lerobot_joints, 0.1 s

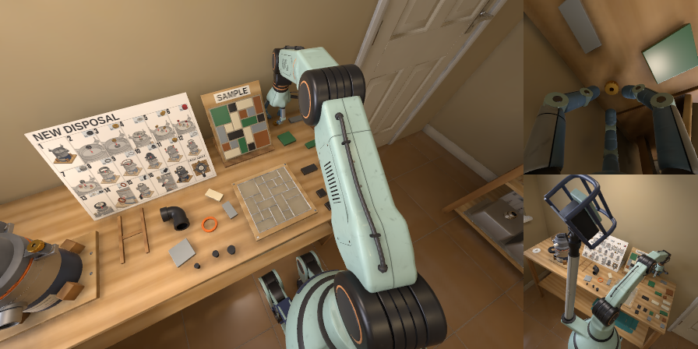R joints 15 50 53 5 61 -137, 644 -168 50, 11 1 -99, -50 87 -5, 37, tips 0 -27 147, 23 13 147, -23 13 147. Torso joints 180. Base. Camera 42 180 637, 50 -23 -83, -42 -91 0
{"j1.pos": 15.0, "j2.pos": 49.6, "j3.pos": 52.8, "j4.pos": 5.5, "j5.pos": 61.3, "j6.pos": -137.0, "grip.pos": 26, "thumb_x.pos": 0.0, "thumb_y.pos": -26.8, "thumb_z.pos": 146.7, "index_x.pos": 23.2, "index_y.pos": 13.1, "index_z.pos": 146.9, "middle_x.pos": -22.9, "middle_y.pos": 13.1, "middle_z.pos": 146.5, "t1.pos": 180.0, "forward.pos": 0.0, "left.pos": 0.0, "turn_left.pos": 0.0}

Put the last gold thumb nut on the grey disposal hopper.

{"j1.pos": 15.1, "j2.pos": 50.1, "j3.pos": 53.8, "j4.pos": 5.5, "j5.pos": 59.7, "j6.pos": -136.9, "grip.pos": 26, "thumb_x.pos": 0.0, "thumb_y.pos": -27.4, "thumb_z.pos": 147.1, "index_x.pos": 23.4, "index_y.pos": 13.2, "index_z.pos": 146.9, "middle_x.pos": -23.1, "middle_y.pos": 13.2, "middle_z.pos": 146.6, "t1.pos": 180.0, "forward.pos": 0.1, "left.pos": 0.2, "turn_left.pos": 0.0}
